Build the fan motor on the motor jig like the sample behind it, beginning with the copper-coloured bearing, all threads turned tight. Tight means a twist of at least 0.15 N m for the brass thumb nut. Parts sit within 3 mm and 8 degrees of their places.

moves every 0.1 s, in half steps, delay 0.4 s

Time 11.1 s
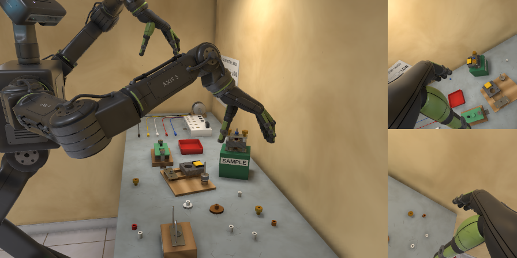C519 R530561426505600501599495509096t515488623i521606624m504606625r487607622l472604602e445541382 L468516507499600500404500471096t515512623i521394624m504394625r487393622l472396602e408488565

Rr502485460l504473453
Rm501497491r501498486l501496471
Rm501500494r500500498l500501491
Rr500500497l501500497
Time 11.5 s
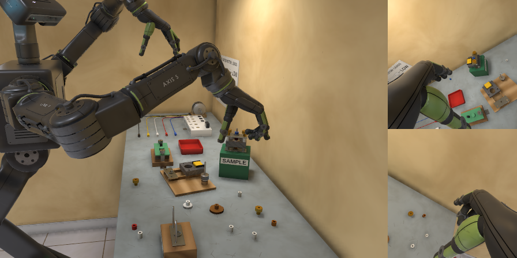C519 R530561426505600501599495509073t515488623i516605624m505547592r489545595l476552601e445541382 L468516507499600500404500471096t515512623i521394624m504394625r487393622l472396602e408488565

Rr500500498
R500504504t500507502i500488502r500500497l500500499
R515530510t500512502i500483502
R534558517t500511501i500484501
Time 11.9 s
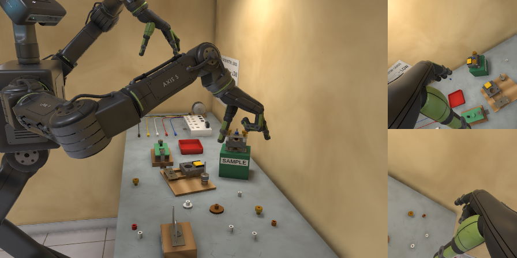C519 R530561426505600501599495509071t515488623i515605624m506543575r490540570l479539561e445541382 L468516507499600500404500471096t515512623i521394624m504394625r487393622l472396602e408488565

R547578522t500511500i500489500
R551586524t500509500i500489500
R553590525t500510500i500488500
R551590524t500511500i500489500
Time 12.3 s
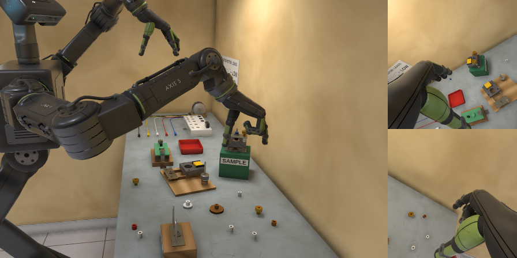C519 R532565427505600501599495509056t515496625i515592626m507544574r490540566l479539560e446542382 L467516506500600500404500471096t515512623i521394624m504394625r487393622l472396602e408488565

R547592522498502499500t500509500i500488500e530526544
R540594518t500509500i500494500
R527594513t500509500i500495500
R514590508t500510500
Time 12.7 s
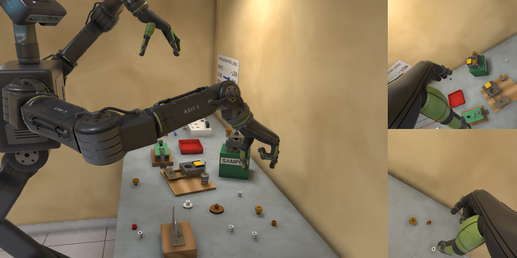C519 R544585432504600501600496509038t515508625i515578626m507544574r490540566l479539560e452548389 L468516507499600500404499470096t515512623i521394624m504394625r487393622l472396602e408488565

R505572503t500503499i500493499
R501548503500500500500t501514496i502483495m500500498r500501498l500501498
R499522502t500505499i500495499m499500500r500501499l500501500
Rt500513498i501492498m500500498r500501498l500500498
